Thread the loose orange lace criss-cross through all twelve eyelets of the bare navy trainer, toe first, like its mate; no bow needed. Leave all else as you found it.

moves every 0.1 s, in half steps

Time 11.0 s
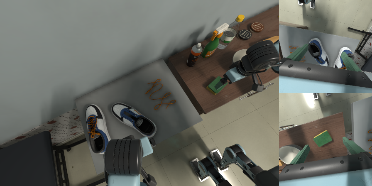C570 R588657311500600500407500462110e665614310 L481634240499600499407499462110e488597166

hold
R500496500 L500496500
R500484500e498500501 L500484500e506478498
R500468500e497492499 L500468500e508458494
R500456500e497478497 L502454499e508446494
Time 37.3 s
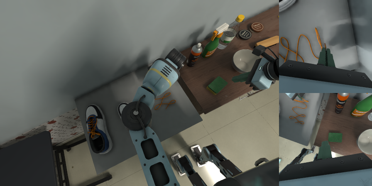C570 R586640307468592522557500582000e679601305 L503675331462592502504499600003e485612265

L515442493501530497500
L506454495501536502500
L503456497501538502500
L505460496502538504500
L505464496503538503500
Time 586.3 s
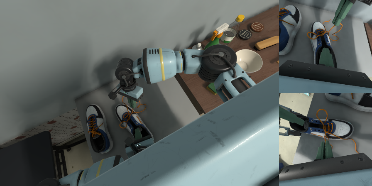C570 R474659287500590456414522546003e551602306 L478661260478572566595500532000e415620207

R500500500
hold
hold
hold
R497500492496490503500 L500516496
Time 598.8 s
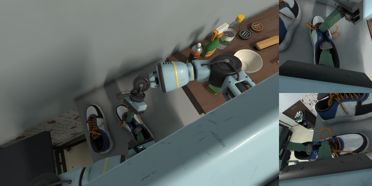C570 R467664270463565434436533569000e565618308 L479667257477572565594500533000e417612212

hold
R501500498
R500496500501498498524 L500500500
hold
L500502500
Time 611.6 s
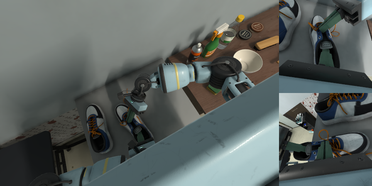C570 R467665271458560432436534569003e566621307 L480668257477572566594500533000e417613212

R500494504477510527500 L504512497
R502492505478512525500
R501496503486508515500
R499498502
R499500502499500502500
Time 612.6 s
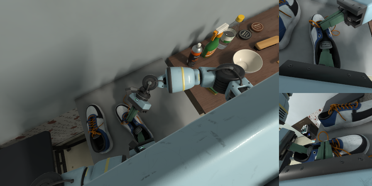C570 R467664271446544428436534569003e573630305 L480669257477572566594500533000e418614212

R493494496499502502500 L515492480
R491492495500500500500 L512492486
R491490495501498498500
R490490497505498496500 L500500500
R490490497506498492500
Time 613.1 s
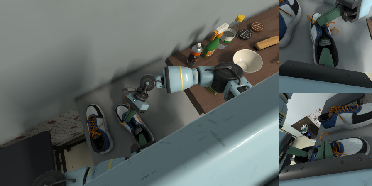C570 R465662270447547429436533569003e571629305 L482668254477572566594500533000e419614213

R494492499505498494500
hold
hold
hold
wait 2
R500492496505498516500 L499478502e498480504
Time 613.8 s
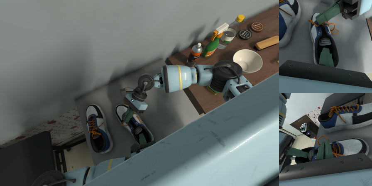C570 R464661270448549429436533569003e569626306 L482667254477572565594500533000e419614213

R502484492509498531500 L496454507500500500516e494464504
R505482491510498537500 L488436523497504501500e485448494
R505482491510498537500 L482432536496510500500e476444481
R504484493510496537500 L483444529493520501500e468444470
R505488491509494536500 L488466514488530501500e466452462
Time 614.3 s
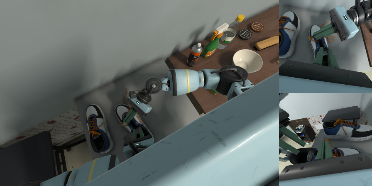C570 R465656268436535432428502569003e577632304 L479652260484575564597502523016e414602210

R507492490505490534500 L491478500486536502500
R509492491506486532500 L492480494486536502500
R510492489506482532500 L491482486486536502500
R512492490503480533500 L489484483487536500500
R513494489501478530500 L490488477487536500500e474472450
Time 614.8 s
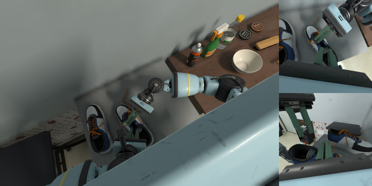C570 R468654266438519424422476558003e579642299 L476648257503583556599503490016e405593198

R514492487500474527500 L492490471486536502500
R514492487500472527500 L493492470486536502500
R515492488499472529500 L494494472484536501500
R515492488498474526500 L493498478484536501500
R516492486498474526500 L493498487486536502500
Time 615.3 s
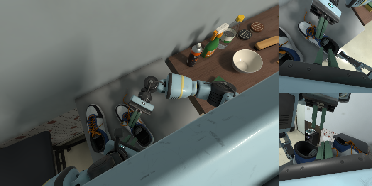C570 R472652263454505412418458540003e573648295 L474646251517590541592501460016e400588187

R521490481501474528500 L493498492494538499500e493498478
R525490477501476528500 L492498494500538496500e487504469
R530488468502478530500 L492500494503538495500
R534486459504478531500e501508494 L492500494505538494500
R543482452504480531500e509508496 L494500495505538494500
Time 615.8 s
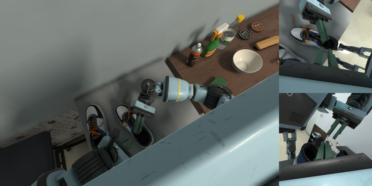C570 R480649254476497403428434520003e569650293 L472646249534589531570498429016e398590180

R544482450503482529500 L495498493505538494500
R528488467502488519500 L494498495506538492500
R511496488 L492500494505538491500
L491500495504538493500
R499502502500500500500 L494500495505538494500
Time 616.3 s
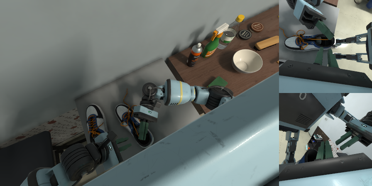C570 R485647249483496402435426515003e571652291 L470646247549585519541497409016e396595176

L496500494506538492500
R500500500 L498498495505538494500
L497500496505536494500e503510511
L499500497510534494500
L502502501519528498500
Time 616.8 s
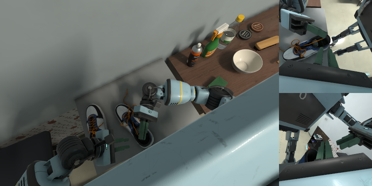C570 R485647249483496402435426515003e571652291 L470646246558581508509503400016e396600177

L504502506529520501500
L504502509535516502500
L506502510537516503500
L510502512536514505500
L512502511532514503500
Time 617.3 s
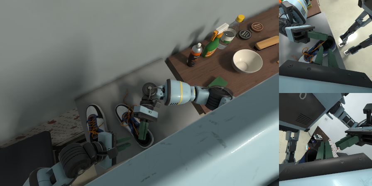C570 R485647249483496402435426515003e571652291 L472646249558578523493534406016e395603173

L508502506520508501500
hold
L500500500502500501500
L500500500
hold
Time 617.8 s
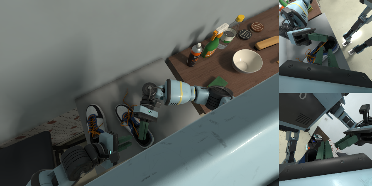C570 R485647249483496402435426515003e571652291 L473646249558577527490539409016e395605172

L502500501503502499500
L506502505513506500500
L512504511526512502500e498508495
L517504515534514504500e500510496
L520502515534514504500
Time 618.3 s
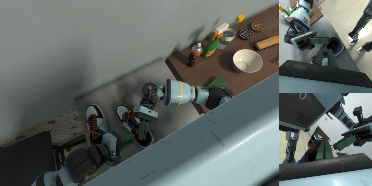C570 R485647249483496402435426515003e571652291 L476647252560572536482556419016e395606171

L513500509522510500500
hold
hold
hold
L500518513
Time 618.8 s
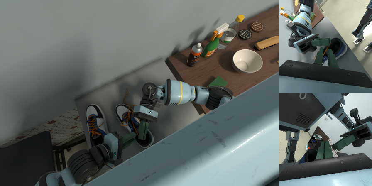C570 R485647249483496402435426515003e571652291 L477647253561569539479561424016e395608171

L502534526
L507536526
L511530519
L515524510502502501500
L519518503
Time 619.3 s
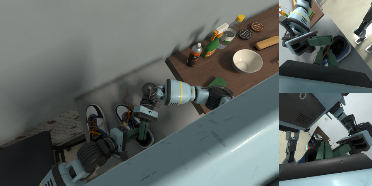C570 R485647249483496402435426515003e571652291 L479655258561569538478561424016e397613176

L512510499
hold
L500500500
L500500500500500500490
hold
hold
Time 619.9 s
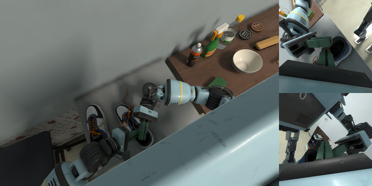C570 R485647249483496402435426515003e571652291 L481657257561569538478561424003e398614177

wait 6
L500500500500498500515
hold
hold
hold
L492494498
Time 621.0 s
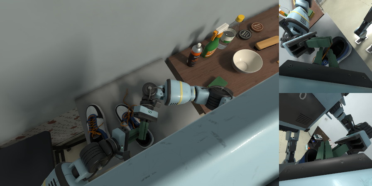C570 R485647249483496402435426515003e571652291 L481657257561569539479561424018e398614177

L476482494
L473478491497506496500
L484484492492516489497
R501498498 L496488495490524484500
R503496495 L502488496489528481500
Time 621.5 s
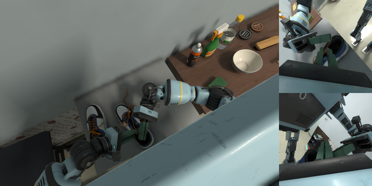C570 R485647249483496402435426515003e571652291 L476653256569566529475559424015e397614175

R507494490 L503488495489528478500
R508492488 L503490495487530477500e512520529
R505494491 L503490495486530479500
L500490496488530480500
L500492496488528480500
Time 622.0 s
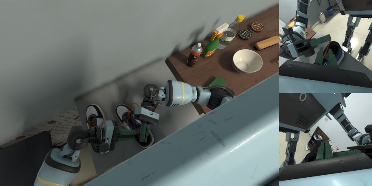C570 R487645247483496402435426515003e573652291 L477650254585553501466556425015e401619182

L500494496488528480500
L501494494488530480500
L499492493486530479500
L498494495486530479500
L498494495488528480500
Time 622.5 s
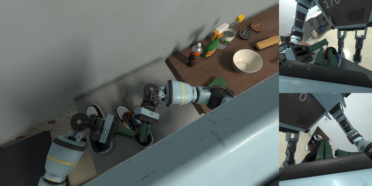C570 R487645247483496402435426515003e573652291 L476648253590534472456554428015e408625194

L500496496490522484500
hold
L500500500
R500498500 L500500500500500500500
hold
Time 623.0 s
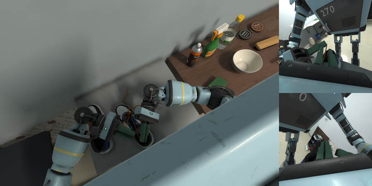C570 R487645247483496402435426515003e573652291 L476647252589526462454555430015e411627198

hold
hold
L511520505509500505500
L522538509516502508500e507502508
L528538507512502506500
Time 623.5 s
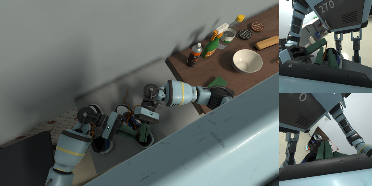C570 R487645247483496402435426515003e573652291 L479651253587531463451557434015e412627199

L522526505507500504500
L512516502
hold
hold
L500500500499500502491
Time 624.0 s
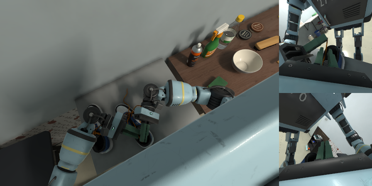C570 R487645247483496402435426515003e573652291 L482655254587534463450559436015e413629200

hold
L500500500500500500500
hold
hold
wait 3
R500500500500500500513
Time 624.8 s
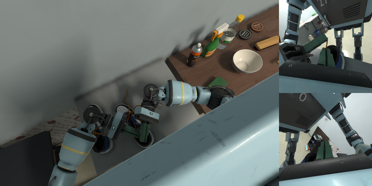C570 R487645247483496402435426515003e573652291 L482655254587534463450558436003e413628200

hold
hold
hold
R503502513501500498485
R507504535505502496500
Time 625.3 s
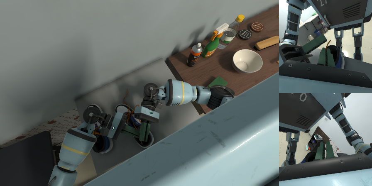C570 R487645248482496402434426514000e573652292 L482655254587534463450558436003e413628200

R508504545508506488500 L495490504496492498500
R506502537515510479500 L486472509488480492500
R503502524521512473500 L478462511484472487500
R502500519524512472500 L474460511484470487500
R502500519522514471500 L472462510482470486500
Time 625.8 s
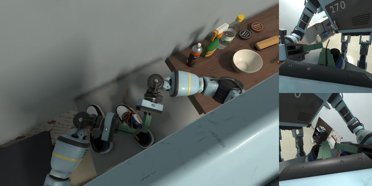C570 R488646257475517405421440510000e578644298 L477647256595523480470554421003e409629194

R503498520521514473500 L472464510483468485500
R504498518521514473500e516454526 L469468511485468486500
R502496517522512471500 L469472509484470487500e477494452
R503496515522512471500 L467474508482470486500
R503496515522514471500 L466476509482468486500
